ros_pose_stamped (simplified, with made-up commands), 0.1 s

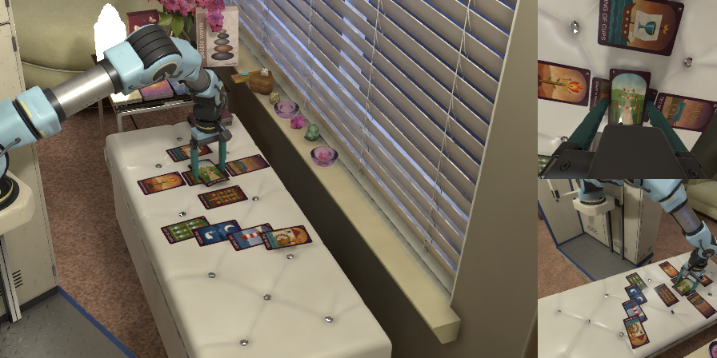R 790 -94 12, 0 1 -100, 97 -22 0, 69. Camera -336 -1410 1209, 59 57 -58, 71 -70 3
pose: {position: {x: 0.7898, y: -0.0942, z: 0.0125}, orientation: {x: -0.782, y: -0.623, z: -0.003, w: 0.002}}
gripper: {position: 0.0689}

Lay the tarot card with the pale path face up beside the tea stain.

pose: {position: {x: 0.7898, y: -0.0951, z: 0.0136}, orientation: {x: -0.782, y: -0.623, z: -0.003, w: 0.003}}
gripper: {position: 0.0676}
